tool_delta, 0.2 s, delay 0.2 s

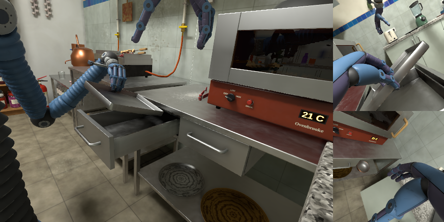R 0 -19 382, 0 100 0, 98 0 -21, 116, tips 15 -27 139, 23 111 142, 6 111 142, -11 111 137. L -222 182 746, 12 79 -60, -60 54 59, 2, tips 16 -33 144, 22 -52 144, 6 -48 142, -10 -48 137. Camera 977, 2 34 94, 100 -7 0

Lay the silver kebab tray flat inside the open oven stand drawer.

R500500500500500500500 L457528536505498502498t501479498i498516493m500505496r500501500
